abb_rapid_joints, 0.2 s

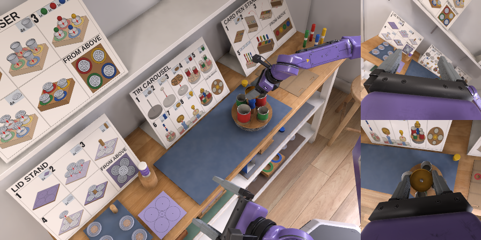R joints 121 104 59 132 35 82 25, 461 -422 188, 56 -14 -82, -24 -97 0, 57. L joints 152 77 57 130 69 41 55, 518 183 478, 83 -49 -26, -35 -83 44, 94. Torso joints 756. Camera 423 466 1173, 24 -57 -79, -97 -20 -15
T_ROB_R: MoveAbsJ [120.9,103.6,59.2,131.8,35.4,81.9,24.5], vmax, fine, tool0;
T_ROB_R: g_MoveTo 57.0;
T_ROB_L: MoveAbsJ [151.9,77.1,56.9,129.9,68.6,41.3,54.6], vmax, fine, tool0;
T_ROB_L: g_MoveTo 94.0;
Set_torso [756.5];

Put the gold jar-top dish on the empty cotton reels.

T_ROB_R: MoveAbsJ [120.8,103.6,58.9,131.7,35.5,81.7,24.6], vmax, fine, tool0;
T_ROB_R: g_MoveTo 46.2;
T_ROB_L: MoveAbsJ [151.9,76.9,56.9,129.8,68.6,41.3,54.7], vmax, fine, tool0;
